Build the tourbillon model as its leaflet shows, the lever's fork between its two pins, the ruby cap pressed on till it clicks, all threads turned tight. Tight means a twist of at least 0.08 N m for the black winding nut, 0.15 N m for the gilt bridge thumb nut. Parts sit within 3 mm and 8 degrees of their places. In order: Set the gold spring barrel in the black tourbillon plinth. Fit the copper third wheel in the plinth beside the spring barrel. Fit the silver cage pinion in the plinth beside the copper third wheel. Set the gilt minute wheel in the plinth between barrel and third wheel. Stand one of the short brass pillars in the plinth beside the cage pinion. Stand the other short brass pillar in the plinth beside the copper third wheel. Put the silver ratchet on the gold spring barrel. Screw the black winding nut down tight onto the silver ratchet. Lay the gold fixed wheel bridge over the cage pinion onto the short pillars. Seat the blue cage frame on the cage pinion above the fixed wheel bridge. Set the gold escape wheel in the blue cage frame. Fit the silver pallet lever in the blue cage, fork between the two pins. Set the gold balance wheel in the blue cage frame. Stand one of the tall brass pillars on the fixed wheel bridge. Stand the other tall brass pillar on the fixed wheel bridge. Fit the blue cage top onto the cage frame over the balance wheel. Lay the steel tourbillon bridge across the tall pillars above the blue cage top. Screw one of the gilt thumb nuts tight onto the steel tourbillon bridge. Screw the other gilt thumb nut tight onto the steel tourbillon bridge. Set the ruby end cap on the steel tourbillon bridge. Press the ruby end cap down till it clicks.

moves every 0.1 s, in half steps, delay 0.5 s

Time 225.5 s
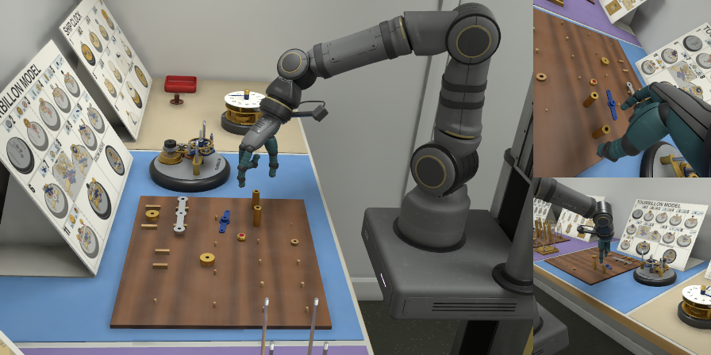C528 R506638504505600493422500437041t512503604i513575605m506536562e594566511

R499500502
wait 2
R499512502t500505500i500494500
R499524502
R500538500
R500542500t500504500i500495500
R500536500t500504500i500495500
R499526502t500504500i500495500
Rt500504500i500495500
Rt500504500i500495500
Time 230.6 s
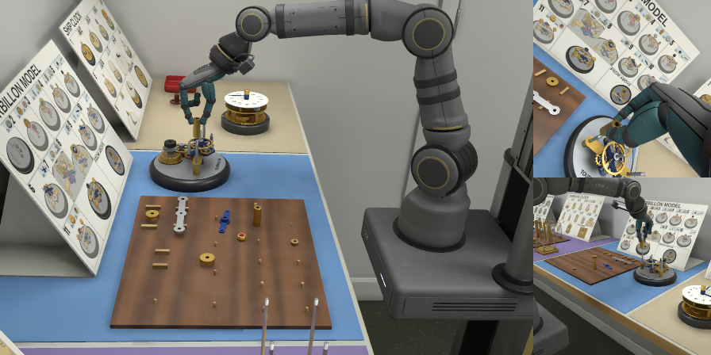C528 R474620527500600491400500503005t513525604i513547606m506537554e578569525

hold
R500500500501500498500
R500502500500500496500
R500506500
R500508500
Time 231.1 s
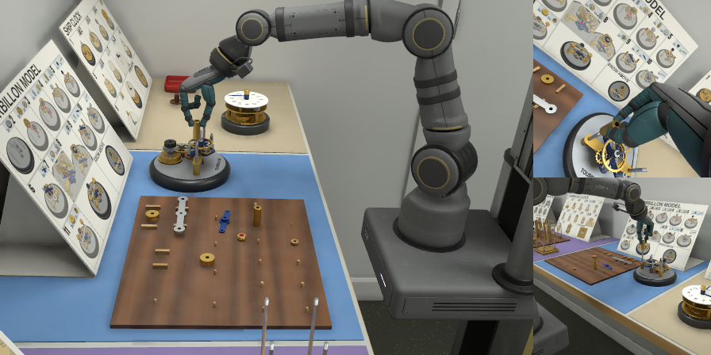C528 R474621527500600491400500505005t513525604i513547606m506537554e578569524

R499508502
R499508502
R499508502
R500508500
R500506500
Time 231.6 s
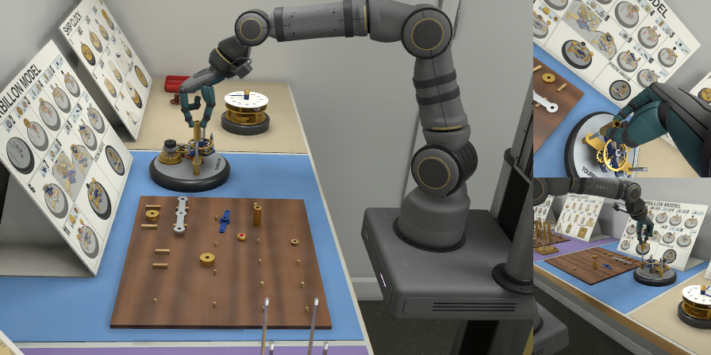C528 R474622527501600491400502504005t513525604i513547606m506537554e578569525

hold
hold
hold
R499508502
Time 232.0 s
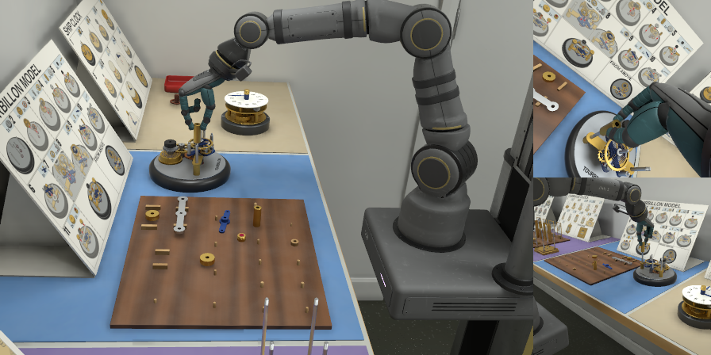C528 R474623527502600491400502504005t513525604i513547606m506537554e577569525

R499518502
R500530500
R500538500
R500544500
R499544502
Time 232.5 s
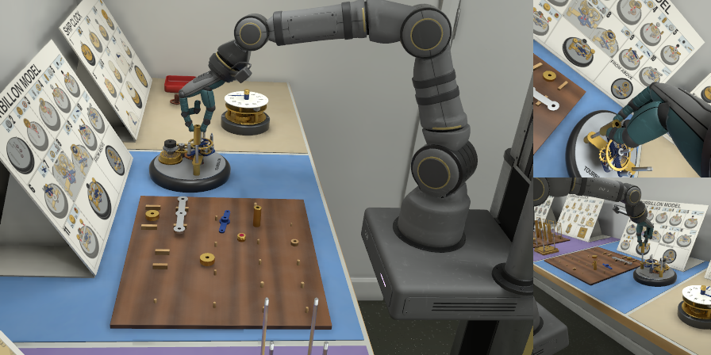C528 R474624527502600491400502504005t513525604i513547606m506537554e577569525

R499538502
R500528500
R500516500
hold
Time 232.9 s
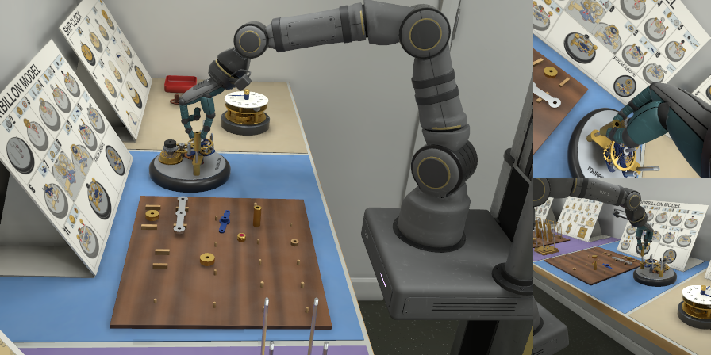C528 R474629527502600491400502505005t513525604i513547606m506537554e577570525

hold
hold
Rt501506499i501494498
R500498500t500502500i500498500
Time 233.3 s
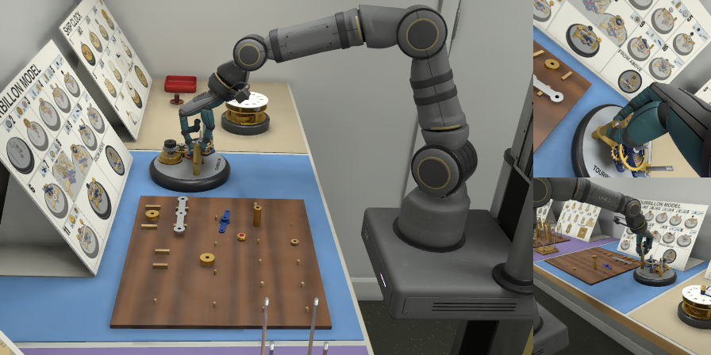C528 R474635527502600491400502505005t513525604i513547606m506537554e576570526

Rt500499500i500501500
R500496500t500499500i500501500
R499490502t500498500i500502500
R501480498t500497500i500502500
R515472483500510500500t500495499i499507499m500500501
R533468463500522500500t500490500i499513499m500501503
R557476433500536500500t500490500i499514500m500501504
R577484407499548502500t500494500m500499506
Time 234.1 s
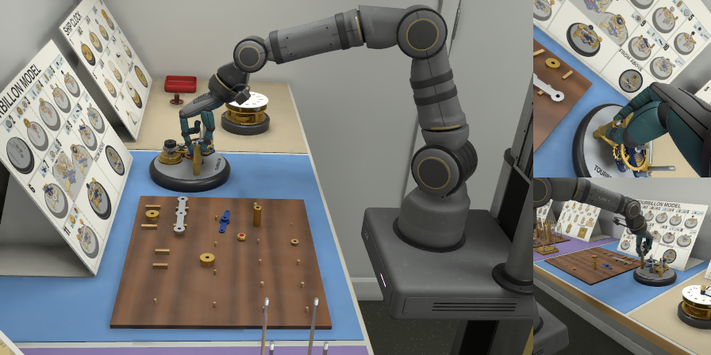C528 R474635527502600491400502504007t512523605i513549606m506537554e576570526

R593492388499556502500t500499500i500504500
R602498379501562503500m499499503e595492429
R605502378502564501500m499500502e585500435
R601510381502564501500m500500501e567504444
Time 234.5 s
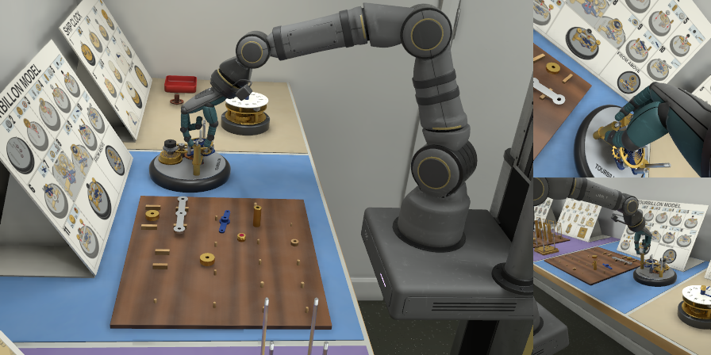C528 R477631524501600491401502511019t512517604i513558605m506538556e581568521

R588526399502558501500e541506460
R568540420502548501500e515504476
R544546449500536500500
R524542472500524500500
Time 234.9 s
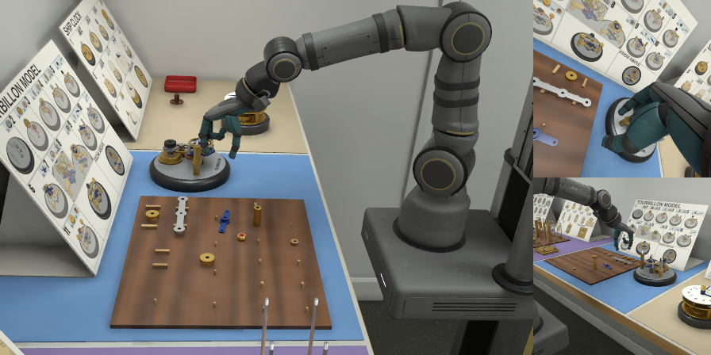C528 R491629507497600491408501539024t512514604i512564605m505537561e596566510

R511530488
hold
hold
R497502501499502497500
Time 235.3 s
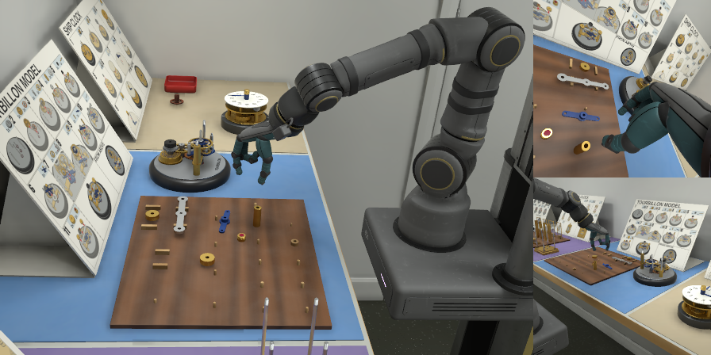C528 R505633492494600493423500564024t512514605i512564605m505537562e601567505

hold
R497500501
R499500502500500500500
Rt500503500i500497500
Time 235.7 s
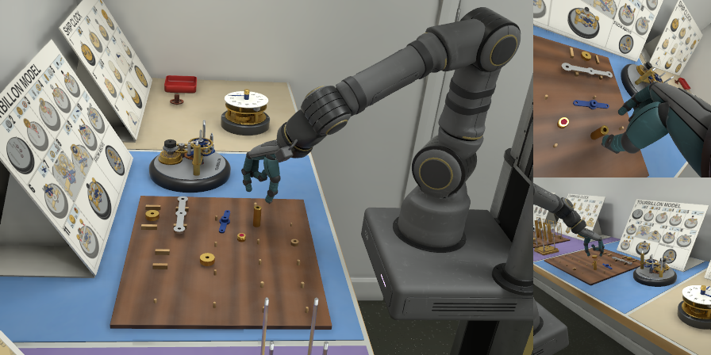C528 R507638489493600494429499570024t512514605i512564605m505537562e599567506

R499512502t500505500i500495500
R497524501t500505500i500494500
R497538501t500505500i500494500
R497544501t500505500i500494500
